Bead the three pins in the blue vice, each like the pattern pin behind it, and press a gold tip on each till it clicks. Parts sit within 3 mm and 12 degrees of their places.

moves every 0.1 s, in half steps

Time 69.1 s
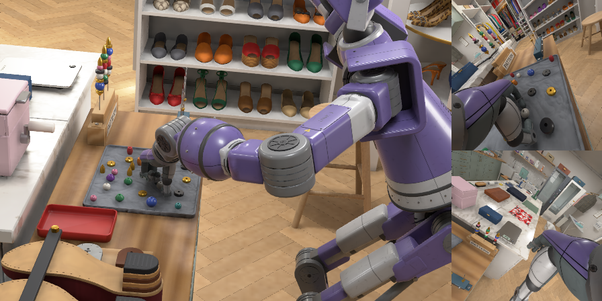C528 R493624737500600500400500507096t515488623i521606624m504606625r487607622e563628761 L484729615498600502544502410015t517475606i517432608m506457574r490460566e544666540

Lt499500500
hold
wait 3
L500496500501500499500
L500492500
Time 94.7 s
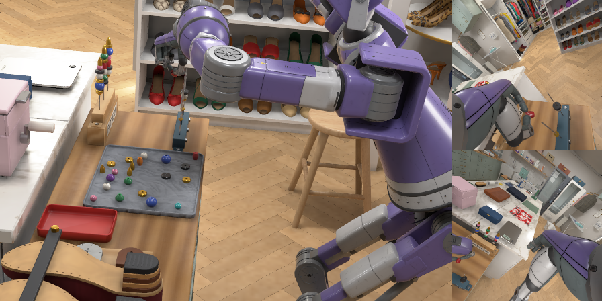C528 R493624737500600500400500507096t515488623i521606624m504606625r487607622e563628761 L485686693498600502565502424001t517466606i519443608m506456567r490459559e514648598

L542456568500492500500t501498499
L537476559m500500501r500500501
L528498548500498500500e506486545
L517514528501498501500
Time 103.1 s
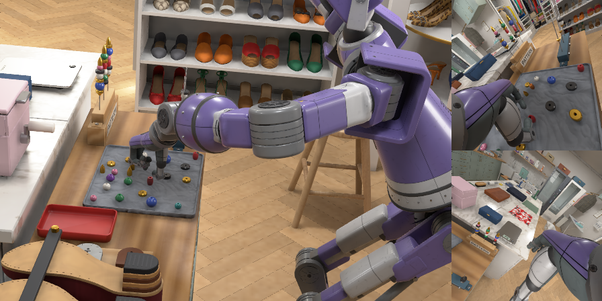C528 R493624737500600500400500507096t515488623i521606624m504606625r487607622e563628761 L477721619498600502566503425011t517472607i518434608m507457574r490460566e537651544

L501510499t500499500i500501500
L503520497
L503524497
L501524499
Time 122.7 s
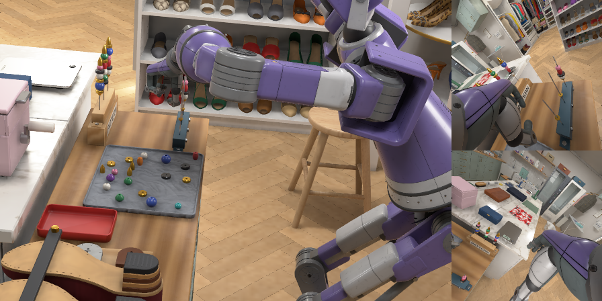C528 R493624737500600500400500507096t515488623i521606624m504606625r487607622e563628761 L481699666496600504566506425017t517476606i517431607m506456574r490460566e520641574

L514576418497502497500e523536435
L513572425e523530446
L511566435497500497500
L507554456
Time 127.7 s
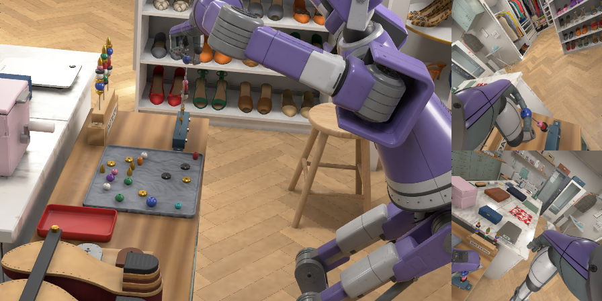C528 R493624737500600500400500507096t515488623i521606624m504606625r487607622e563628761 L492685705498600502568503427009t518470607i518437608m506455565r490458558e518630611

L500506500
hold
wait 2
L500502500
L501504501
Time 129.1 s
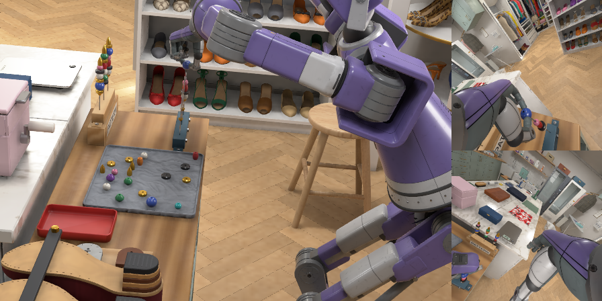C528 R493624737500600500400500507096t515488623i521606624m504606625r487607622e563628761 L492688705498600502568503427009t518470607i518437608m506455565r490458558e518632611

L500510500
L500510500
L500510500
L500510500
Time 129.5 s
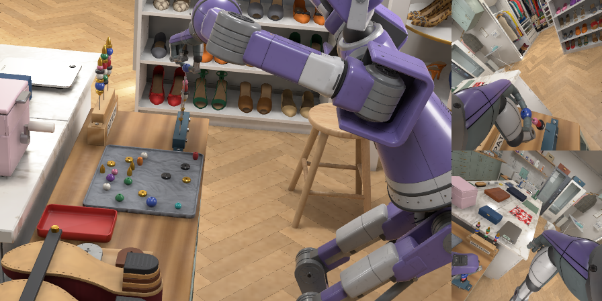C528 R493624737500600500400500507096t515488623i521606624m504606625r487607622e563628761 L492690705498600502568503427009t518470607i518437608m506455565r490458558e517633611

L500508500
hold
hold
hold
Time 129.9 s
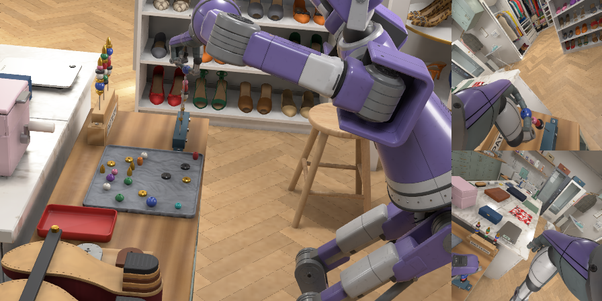C528 R493624737500600500400500507096t515488623i521606624m504606625r487607622e563628761 L492692705498600502568503427009t518470607i518437608m506455565r490458558e517634611

L500496500t500499500i501503499
L500492497t501500500i500501500e503488500
L501478490t500501500i500499500
L503468477500502500500t500502500i500498500
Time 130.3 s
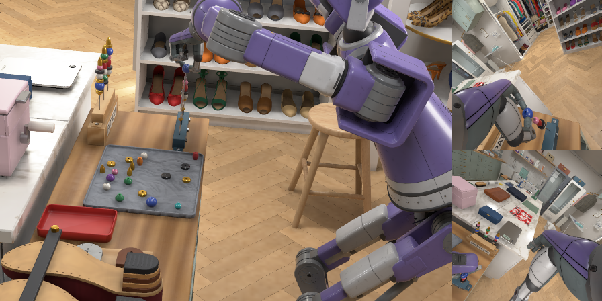C528 R493624737500600500400500507096t515488623i521606624m504606625r487607622e563628761 L493688704498600503568503427010t518471607i517436609m506455565r490458558e518632610

L506470446500504500500t499503500i500498499
L504480417500506500500t499504500i499496500m500500502r500501502
L506490401500508500500i499496500m500501505r500501505e504490402
L507498397499510499500m500500506r500501505e511494395
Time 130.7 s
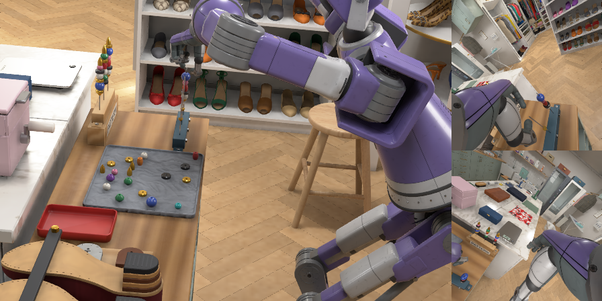C528 R493624736500600500400500507096t515488623i521606624m504606625r487607622e563628761 L494685687498600503564504423016t517475607i517432608m506456568r490459561e518629594

L508506395499512499500m500500506r500501505e517502395
L507512397499512499500m500500504r500501504
L506524401499510499500m500501503
L507538405499510499500
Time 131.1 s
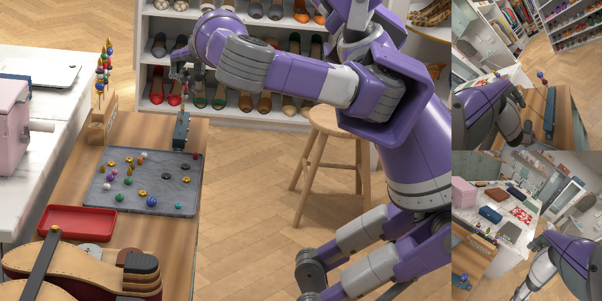C528 R493624736500600500400500507096t515488623i521606624m504606625r487607622e563628761 L495688665498600503558503419016t517475607i517431608m506456574r490460566e522632572

L507552411499512499500
L506558415500512500500e534536424
L504562417500512500500e537534432
L504564417499510499500
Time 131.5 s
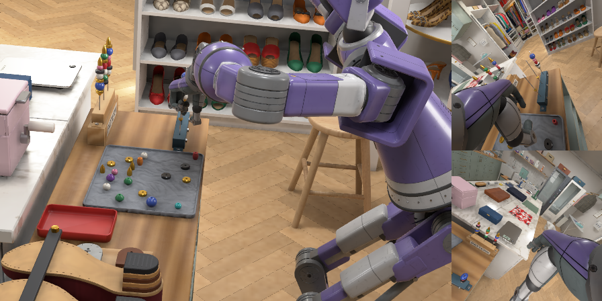C528 R493624737500600500400500507096t515488623i521606624m504606625r487607622e563628761 L497701647498600503551503414016t517475607i517431608m506457574r490460566e530640555

L506564418499510499500
L506564418500510500500
L506560426500508500500
L504556436497506500500e534520466
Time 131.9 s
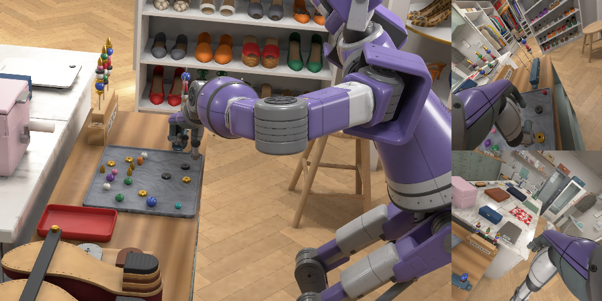C528 R493624736500600500400500507096t515488623i521606624m504606625r487607622e563628761 L498714630499600503545503411016t517475607i517431608m506457574r490460566e539648543

L501550456497504500500
L500540475500502500500
L500528489
L500516494
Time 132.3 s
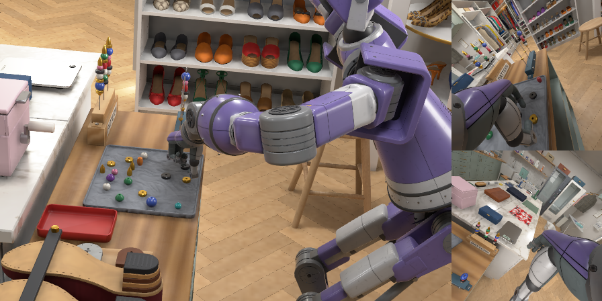C528 R493624737500600500400500507096t515488623i521606624m504606625r487607622e563628761 L498721625499600502544503410016t517475607i517431608m506457574r490460566e542651540

L500508500
hold
hold
hold
L501508501t500498499i500502499
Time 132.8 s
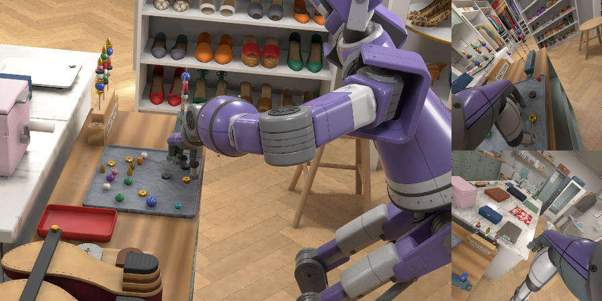C528 R493624737500600500400500507096t515488623i521606624m504606625r487607622e563628761 L498722625498600502544503410016t517475607i517431608m506457574r490460566e542652540

L503516503t501496498i501505498m500500498r500500498
L501522501t500499499i500502499m500499500r500499500
L500522500t500497499i500503499m500500499r500500499
L500518500t500501501i500499501m500500501r500500501
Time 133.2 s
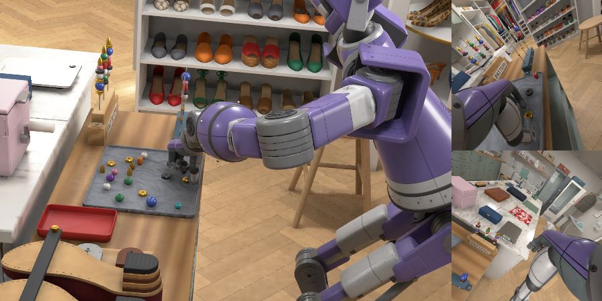C528 R493624737500600500400500507096t515488623i521606624m504606625r487607622e563628761 L498727626499600502544503410011t517472605i518435607m506456573r490460565e541654541

L500512500m500500501
Lr500500501
L500502500
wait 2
Lt500495500i500505500
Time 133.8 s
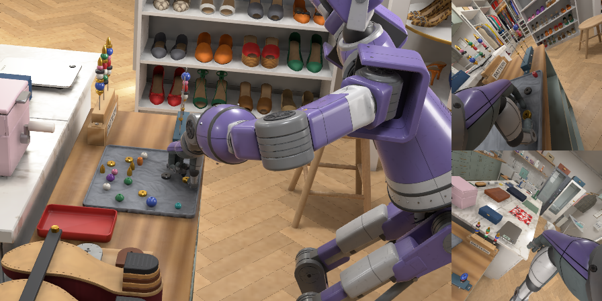C528 R493624737500600500400500507096t515488623i521606624m504606625r487607622e563628761 L498728626499600502544503410013t517473606i518434608m506456574r490460566e541655541

hold
Li500505500
Lt500498500i501505500
Li501505500
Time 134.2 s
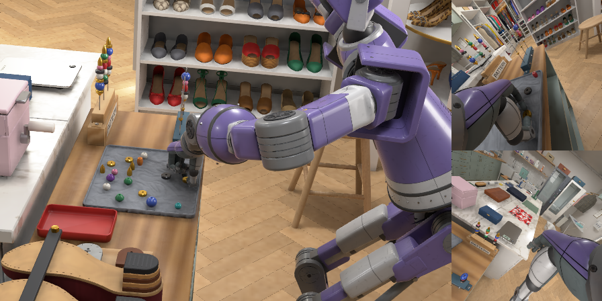C528 R493624737500600500400500507096t515488623i521606624m504606625r487607622e563628761 L498728626499600502544503410006t517469607i518439608m506456574r490460566e541655541

Lt500502499i500501499
Lt500499499i500502498m500500499r500500499
Lt500497498i500503498m500500497r500500497
L500494500i501504499
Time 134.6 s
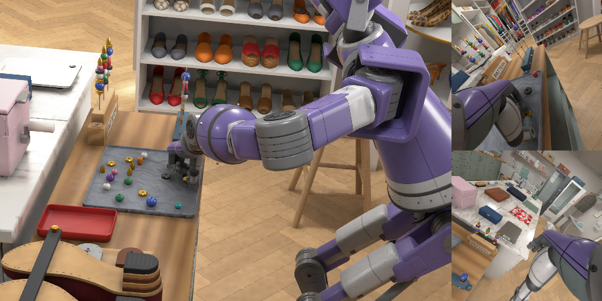C528 R493624737500600500400500507096t515488623i521606624m504606625r487607622e563628761 L498728626499600502544503410006t517469606i518440608m506456572r490460564e541655541

L500482500t500497499i501505498m500500497r500500497
L499464507m500500497r500500497
L496446521500498500500m500500497e490472510
L489434542499496499500m500500497r500500497
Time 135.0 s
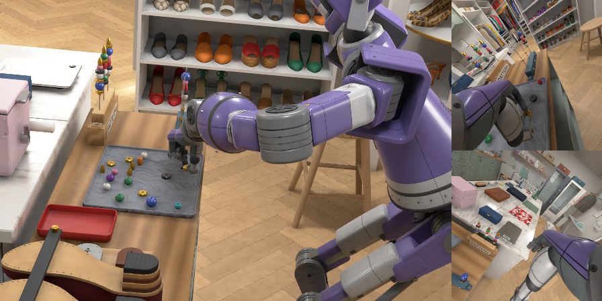C528 R493624736500600500400500507096t515488623i521606624m504606625r487607622e563628761 L498719629499600502545503411006t518469607i518440608m506456568r490460561e541651541

L482432566499494499500
L477436582500492500500t500497498m500500497r500499498
L477436591500490500500
L476436592501488501500e449462576
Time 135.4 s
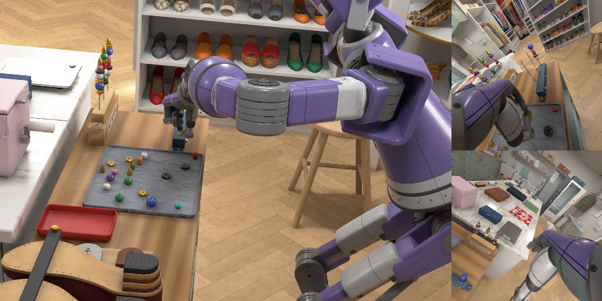C528 R493624737500600500400500507096t515488623i521606624m504606625r487607622e563628761 L493705646499600502550502414006t518469607i518440608m506456565r490459558e531645553

L477440591501488501500m500499499r500499499e456458578
L476436592501488501500
L476440589500490500500
L479440592500490500500
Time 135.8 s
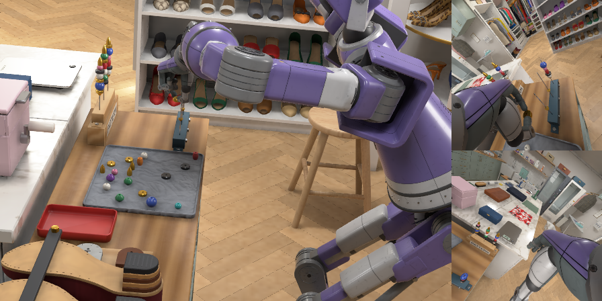C528 R493624737500600500400500507096t515488623i521606624m504606625r487607622e563628761 L488692665499600502557502418006t518469607i518440608m506455564r490458557e522637570

L483444593500488500500e479464589
L492450599501488501500e484462598
L503466602501490501500e490470598
L514480602500490500500
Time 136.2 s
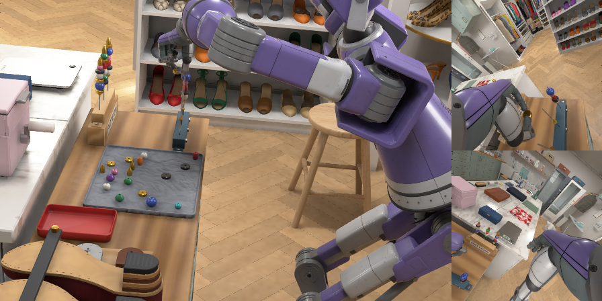C528 R493624737500600500400500507096t515488623i521606624m504606625r487607622e563628761 L487683686499600502564502423006t518469607i518440608m506455564r490458557e518630590

L523492599500492500500
L524502586500494503500
L523510571501494501500
L516514547
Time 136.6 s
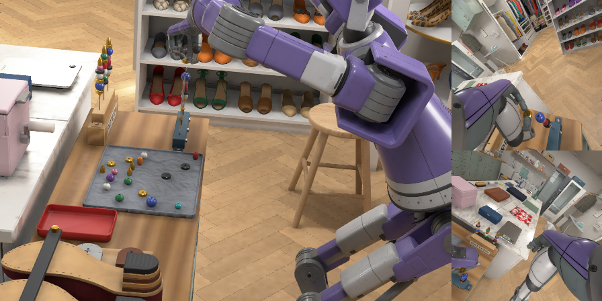C528 R493624737500600500400500507096t515488623i521606624m504606625r487607622e563628761 L492684704499600502567502426006t518469607i518440608m506455564r490458557e518629608

L508516523
L503516508e501500510
hold
L500504500
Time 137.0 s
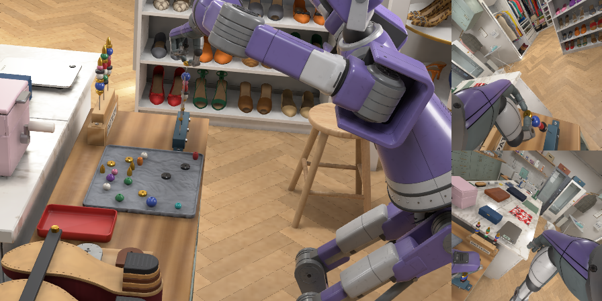C528 R493624737500600500400500507096t515488623i521606624m504606625r487607622e563628761 L492686705499600502568502426006t518469607i518440608m506455564r490458557e519630612

hold
hold
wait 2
L499502499
L499504499
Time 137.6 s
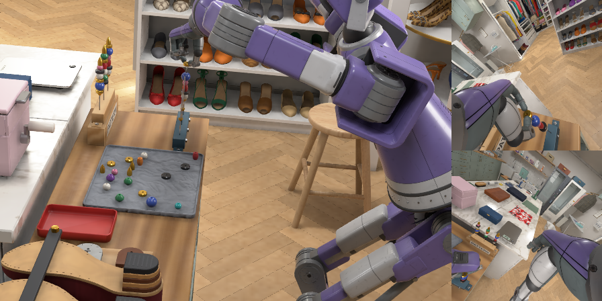C528 R493624737500600500400500507096t515488623i521606624m504606625r487607622e563628761 L492686705499600502568502426006t518469607i518440608m506455564r490458557e519630612

L499506499
L500506500
L500506500
L501506499
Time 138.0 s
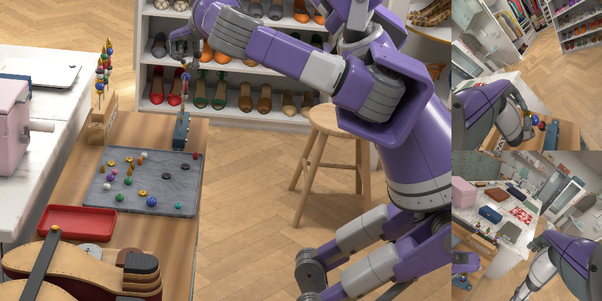C528 R493624737500600500400500507096t515488623i521606624m504606625r487607622e563628761 L492688705499600502567502426006t518469607i518440608m506455564r490458557e518630611

L501506499
L500508500
L500510500
L500510500
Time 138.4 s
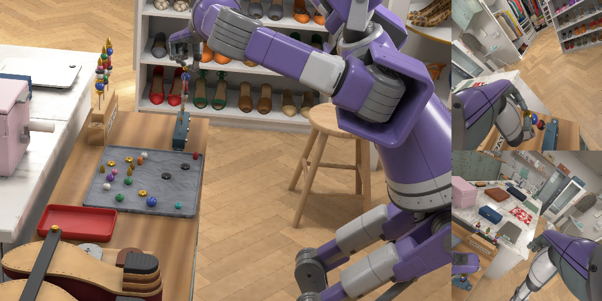C528 R493624737500600500400500507096t515488623i521606624m504606625r487607622e563628761 L492689705499600502568502426006t518469607i518440608m506455564r490458557e518631612

L500508500
L500506500
hold
hold
hold
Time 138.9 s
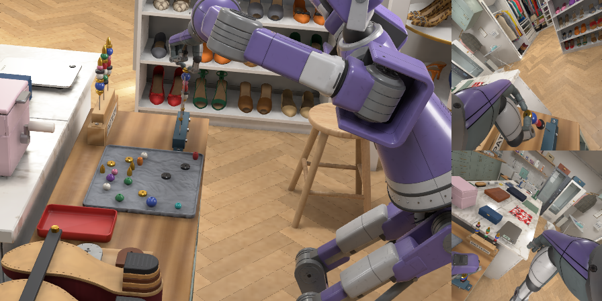C528 R493624737500600500400500507096t515488623i521606624m504606625r487607622e563628761 L492690705499600502568502426006t518469607i518440608m506455564r490458557e518632612

L500498500t500499499i501502499
L499492499t500501500i500501500
L494480489500502500500i500499500
L489472475500506500500t500502500i499498500
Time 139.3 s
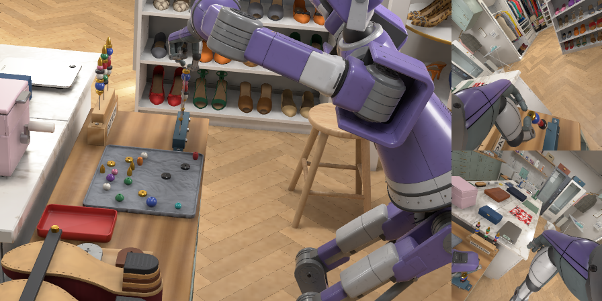C528 R493624737500600500400500507096t515488623i521606624m504606625r487607622e563628761 L492688704499600502567502425007t518469607i518439608m506455564r490458557e518631610

L476476448500516500500t500504500i499494500m500501502r500501502
L463486426500526500500i499494500m500501505r500501505e493510422
L460500418500532500500m500501507r500501506e493522422
L460510421500532500500m500500506r500501505e496534425
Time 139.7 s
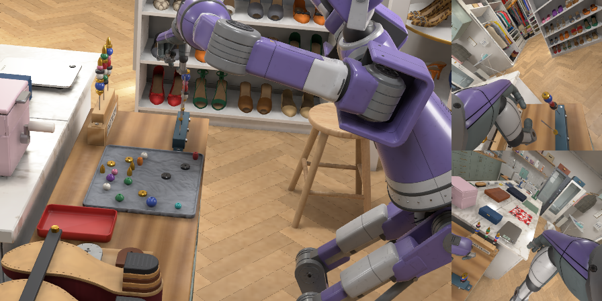C528 R493624736500600500400500507096t515488623i521606624m504606625r487607622e563628761 L484686689499600502551502414013t518473607i517433608m506457570r490459563e517633596

L463520426500534500500i500500499m500500504r500501504e497544435
L465528431500534500500i500500499m500500503e497548446
L469538438500534500500e500548458
L470542439499534501500e501552465
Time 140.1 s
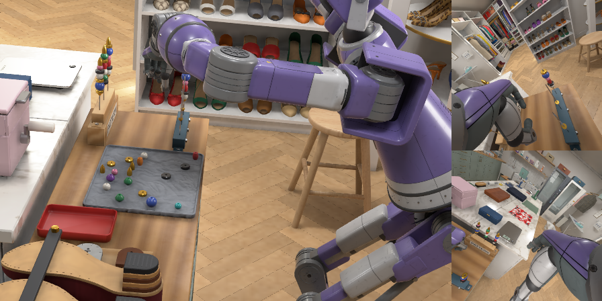C528 R493624736500600500400500507096t515488623i521606624m504606625r487607622e563628761 L477692674499600503529503404013t518473607i517433608m506457574r490460566e516643584

L472548443499534501500e500552477
L472548443500534500500
L472548443500534500500
L472550443499532501500
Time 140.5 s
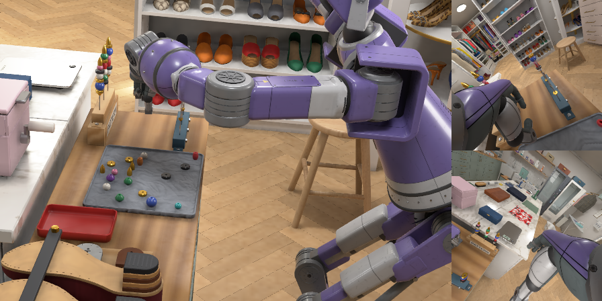C528 R493624737500600500400500507096t515488623i521606624m504606625r487607622e563628761 L471702662500600503505503400013t518473607i517433608m506457574r490460566e517654580

L472552441499532501500
L470554439500532500500
L470556439500532500500
L472556446499528501500
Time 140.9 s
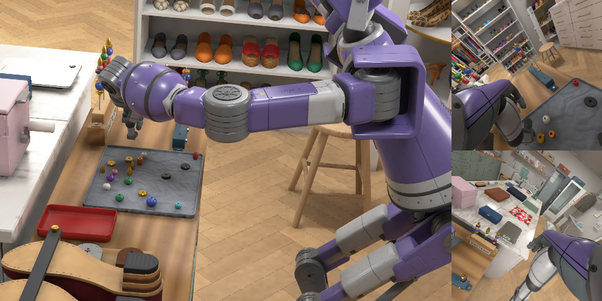C528 R493624737500600500400500507096t515488623i521606624m504606625r487607622e563628761 L465714649501600503482503402013t518473607i517433608m506457574r490460566e517662582

L479550462499518501500
L490540479499510501500
L496526490
L499516499
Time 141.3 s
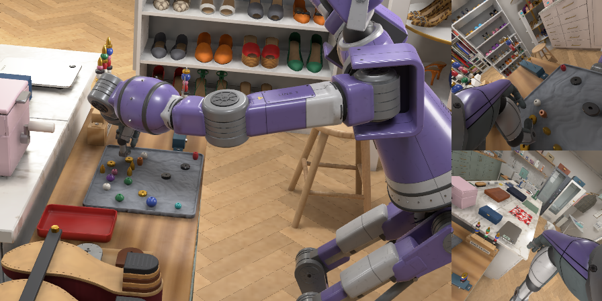C528 R493624737500600500400500507096t515488623i521606624m504606625r487607622e563628761 L463721645500600503476503403013t518473607i517433608m506457574r490460566e517667586

L499506501
hold
hold
L500508500
L500518500
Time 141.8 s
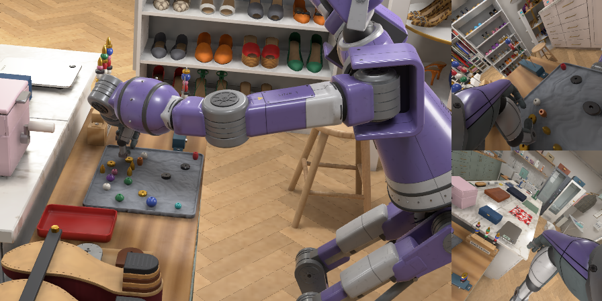C528 R493624737500600500400500507096t515488623i521606624m504606625r487607622e563628761 L463723645500600502476502403013t518473607i517433608m506457574r490460566e517667586

L499524501e499506510
L497524500500500497500e500502511
L499518499e500502508
L500512500e503506503
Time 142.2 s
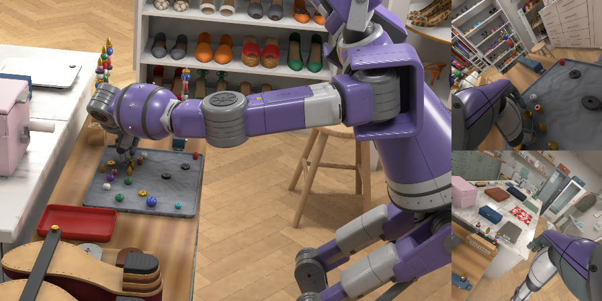C528 R493624737500600500400500507096t515488623i521606624m504606625r487607622e563628761 L463727645501600502476503403013t518473607i517433608m506457574r490460566e517669588

L500504500e504506501
Le503502500
hold
hold
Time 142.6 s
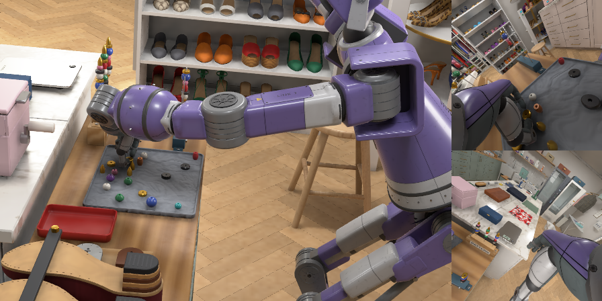C528 R493624737500600500400500507096t515488623i521606624m504606625r487607622e563628761 L463728645501600502476503403013t518473607i517433608m506457574r490460566e517669588

Lt500497499i500503500
Lt500495499i501505500
Lt500495500
Li501505500
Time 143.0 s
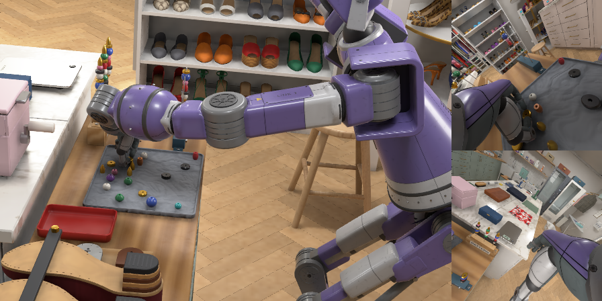C528 R493624737500600500400500507096t515488623i521606624m504606625r487607622e563628761 L463728645501600502476503403007t518469606i518437608m506457574r490460566e517669588

Li500505500
Lt500503500i499500500
Lt500500498i500502498m500500499r500500499
Lt500498498i501503498m500500497r500500497
